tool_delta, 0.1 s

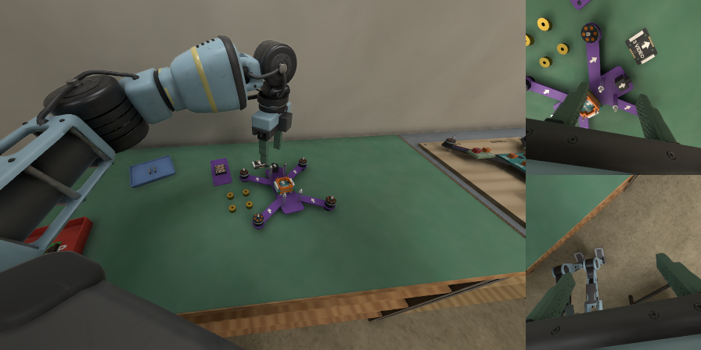R 394 179 21, 0 100 0, 95 0 -33, 110. L 23 286 395, 1 100 -1, 50 1 87, 65. Base. Head 19 44. Camera 384, 0 69 72, 100 0 0

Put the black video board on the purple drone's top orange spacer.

R500500500 L531520502500501546500 B500500500
